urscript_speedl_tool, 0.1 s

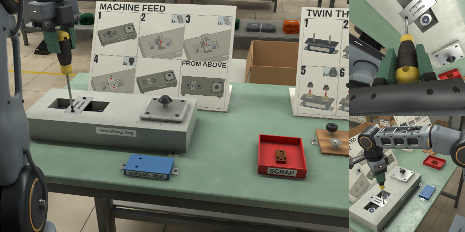R -267 283 875, 5 100 -4, 65 0 76, 31. Base. Camera 516, -1 48 88, 100 1 0

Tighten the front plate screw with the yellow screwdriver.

speedl(in_tool([0.002, 0.005, 0.005, 0.09, -0.02, 1.13]), a=5)
rq_move(255)
set_base([0.000, 0.000, 0.00])
